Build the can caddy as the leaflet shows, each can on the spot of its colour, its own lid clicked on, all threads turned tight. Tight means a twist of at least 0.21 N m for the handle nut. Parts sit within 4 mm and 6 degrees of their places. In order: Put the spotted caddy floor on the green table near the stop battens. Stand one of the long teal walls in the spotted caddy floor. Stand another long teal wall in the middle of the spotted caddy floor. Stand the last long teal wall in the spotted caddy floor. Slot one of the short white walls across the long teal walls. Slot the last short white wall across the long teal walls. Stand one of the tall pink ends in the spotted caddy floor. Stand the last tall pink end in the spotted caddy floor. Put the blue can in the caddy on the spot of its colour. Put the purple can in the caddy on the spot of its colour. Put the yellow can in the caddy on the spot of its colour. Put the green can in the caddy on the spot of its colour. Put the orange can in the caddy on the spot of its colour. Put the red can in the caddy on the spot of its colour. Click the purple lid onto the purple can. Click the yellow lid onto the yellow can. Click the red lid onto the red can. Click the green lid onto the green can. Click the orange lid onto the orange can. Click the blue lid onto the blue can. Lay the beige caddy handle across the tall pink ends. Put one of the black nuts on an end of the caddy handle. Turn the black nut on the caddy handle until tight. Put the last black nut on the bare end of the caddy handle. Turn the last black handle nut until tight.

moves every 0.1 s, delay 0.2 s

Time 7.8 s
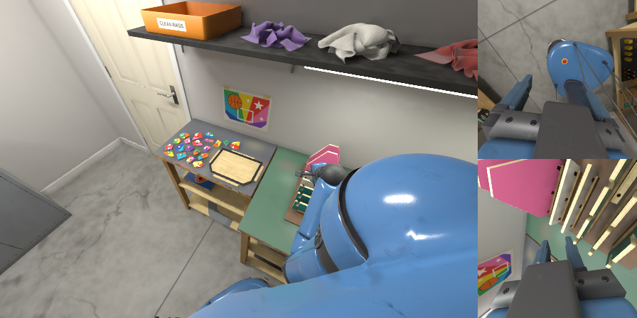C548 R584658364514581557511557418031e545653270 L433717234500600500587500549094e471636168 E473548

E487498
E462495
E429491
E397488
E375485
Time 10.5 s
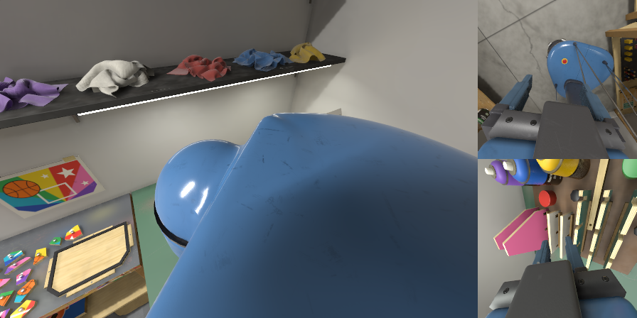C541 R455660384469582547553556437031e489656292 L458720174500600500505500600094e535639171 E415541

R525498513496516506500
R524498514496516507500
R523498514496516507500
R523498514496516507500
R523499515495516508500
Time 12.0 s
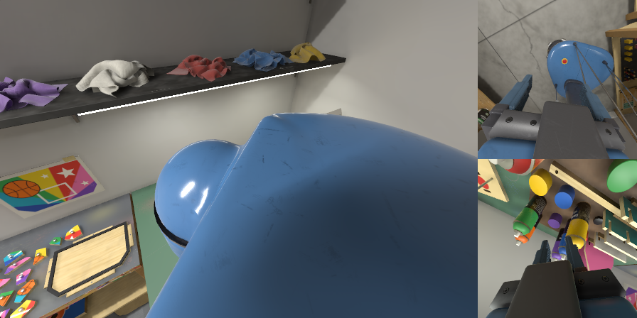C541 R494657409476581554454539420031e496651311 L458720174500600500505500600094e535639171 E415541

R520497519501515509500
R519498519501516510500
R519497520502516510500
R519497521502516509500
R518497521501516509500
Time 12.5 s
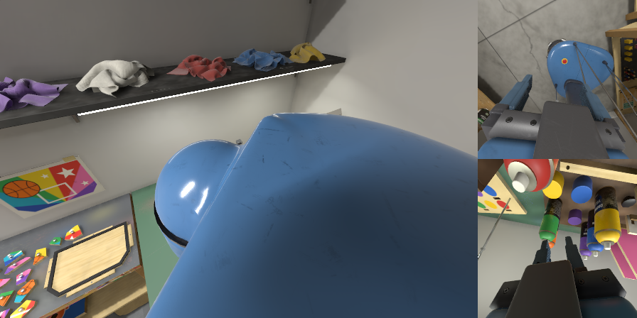C541 R506656421478575562424527441031e501648317 L458720174500600500505500600094e535639171 E415541

R518497521502516509500
R519498521502516508500
R519498522502516508500
R518497522503516507500
R519497522504517506500
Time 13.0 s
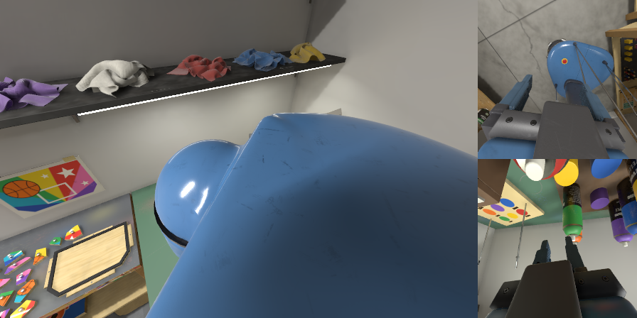C541 R515655432485570569407515465031e503646321 L458720174500600500505500600094e535639171 E415541

R521497525504517506500
R524496529503516506500
R527497532502514504500
R527497532502511503500
R522497525502507502500
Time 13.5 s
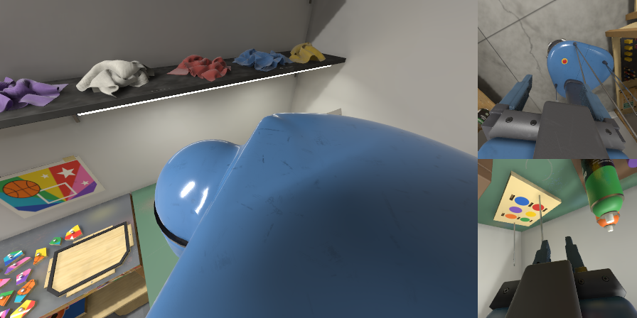C541 R529653448501565576400502500031e507639332 L458720174500600500505500600094e535639171 E415541

R515498516
R507499507
hold
hold
hold
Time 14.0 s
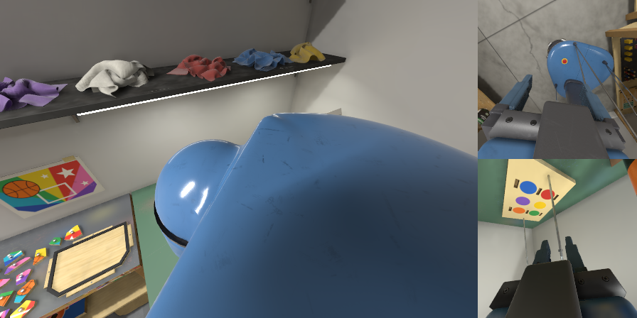C541 R537652458506563577400500508031e510633338 L458720174500600500505500600094e534639171 E415541

R500500500
R500502503
R500506508
R500508512
R501507514
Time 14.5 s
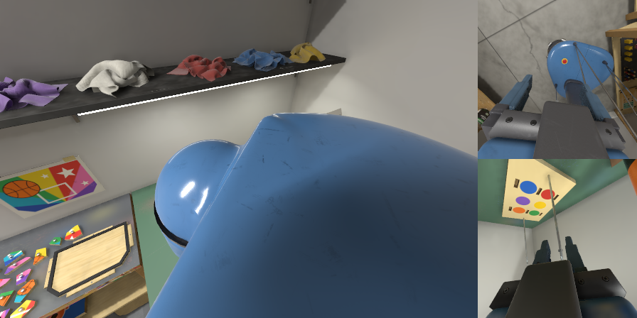C541 R537653459506563577400500508031e510632340 L458720174500600500505500600094e535639171 E415541

R501508514
R501510512
R500512508
R500512503
R500510500
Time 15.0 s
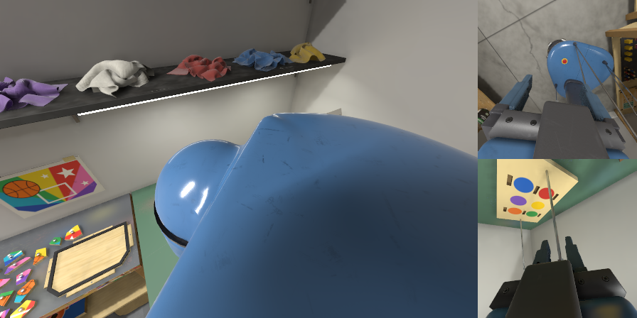C541 R538659466506563577400500508031e511627345 L458720174500600500505500600094e535639171 E415541

hold
hold
R500500499500500500497
hold
hold
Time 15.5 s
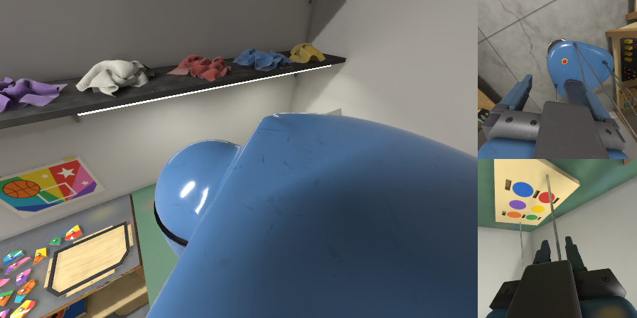C541 R538662466506563577400500508031e511627345 L458720174500600500505500600094e535639171 E415541

hold
hold
R500499500500500500497
hold
R500500500500500500497
R500500500
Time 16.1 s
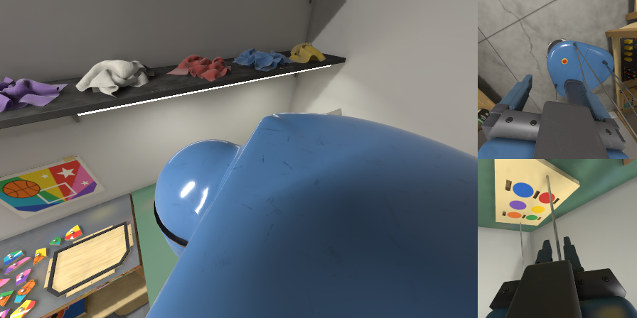C541 R538662466506563577400500508025e511627345 L458720174500600500505500600094e535639171 E415541

R500499500500500500497
hold
R500500500500500500497
hold
R500500500500500500497
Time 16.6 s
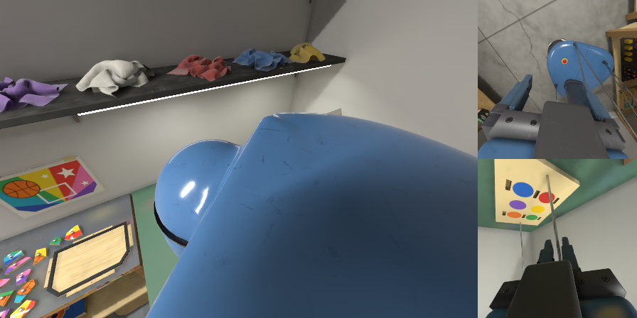C541 R538662466506563577400500508019e511627345 L458720174500600500505500600094e535639171 E415541

hold
R500499500500500500497
hold
R500500500500500500497
hold
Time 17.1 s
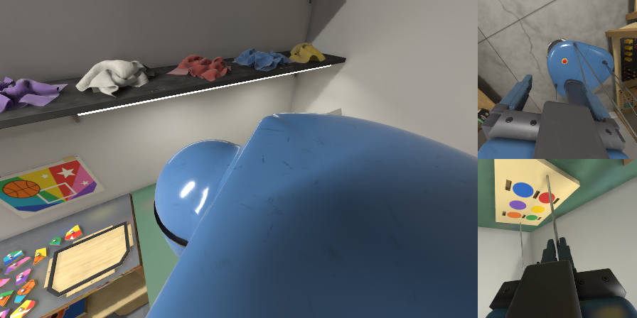C541 R538662466506563577400500508010e511627345 L458720174500600500505500600094e535639171 E415541

R500500500500500500497
hold
hold
R500500500500500500507
hold
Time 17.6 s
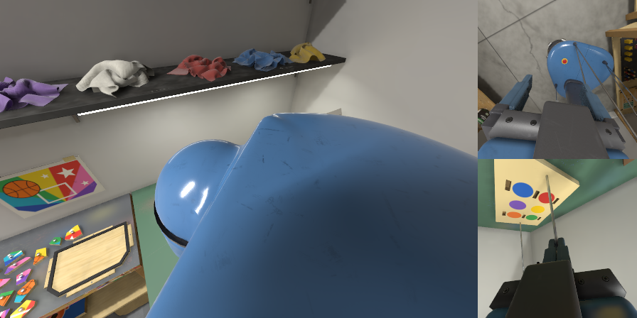C541 R538662467506563577400500508005e511627345 L458720174500600500505500600094e535639171 E415541

hold
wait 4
R499498500
R497496501500498500500
R492495502500496500500
R488495502500494500500
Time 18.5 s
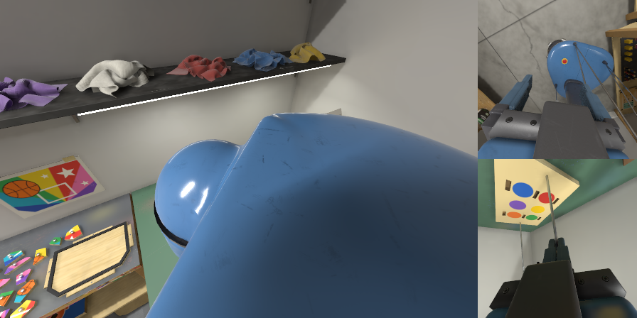C541 R537662466506563577400500508005e511627345 L458720174500600500505500600094e535639171 E415541

R484496502500491500500
R481496503501489500500
R479497504501488500500
R478498504500487499500
R478498504500487499500
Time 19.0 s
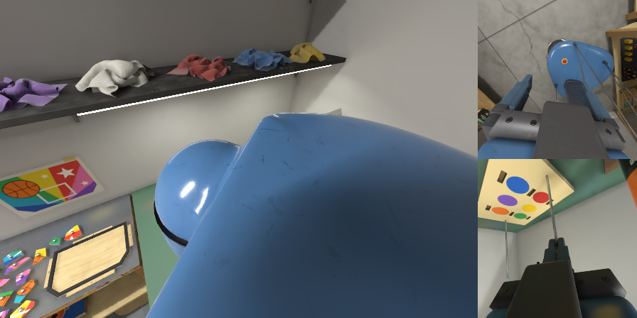C541 R528661469491564577401499490005e511624347 L458720174500600500505500600094e535639171 E415541

R478497504500487499500
R479497503500487499500
R480496503501488500500
R483497503501489499500
R486498502500491499500
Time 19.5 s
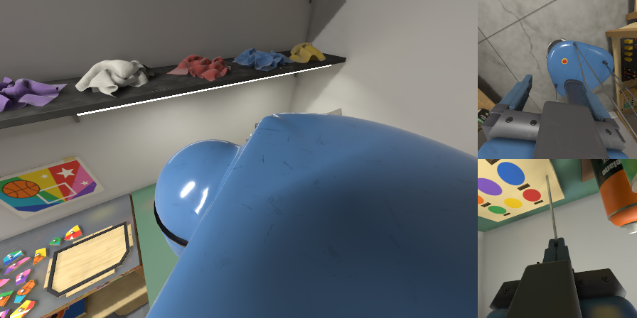C541 R517661471475564573405499468005e511620351 L458720174500600500505500600094e535639170 E415541

R490498501500494499500
R494498500500496499500
R497497500
hold
hold
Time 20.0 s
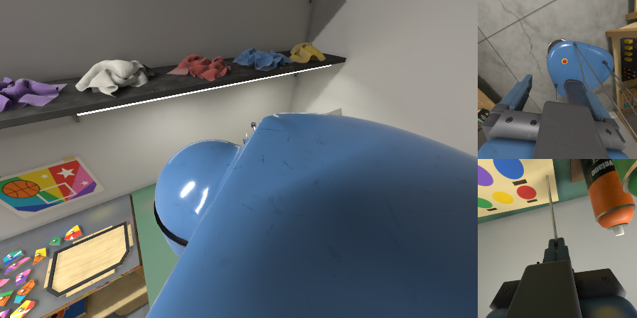C541 R511661472465564569410499456005e511614355 L458720174500600500505500600094e535639171 E415541

R500498499501500499500
hold
R500498499501500499490
hold
R501494499
R501488500
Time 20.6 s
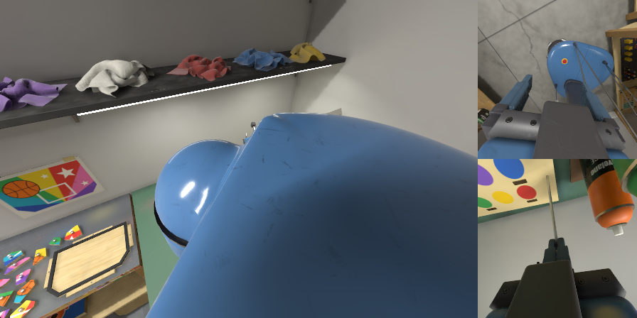C541 R511661472465564569410499456005e511613355 L458720174500600500505500600094e535639171 E415541

R500482500
R501478500502500497500
R501478499
R500478499
R500480499
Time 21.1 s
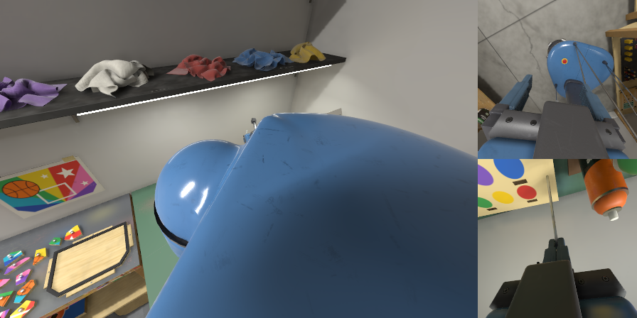C541 R511654472465564568410499456005e511614355 L458720174500600500505500600094e535639170 E415541

R501482500
R501487500
hold
R500497499
R500497499502500498500
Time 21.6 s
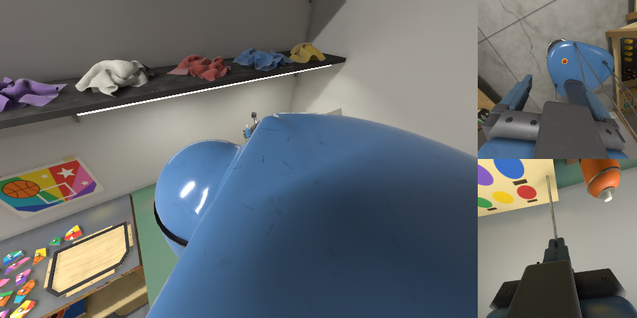C541 R511646472465564569410499456005e511614355 L458720174500600500505500600094e535639170 E415541

hold
R501497499502500497500
hold
hold
hold
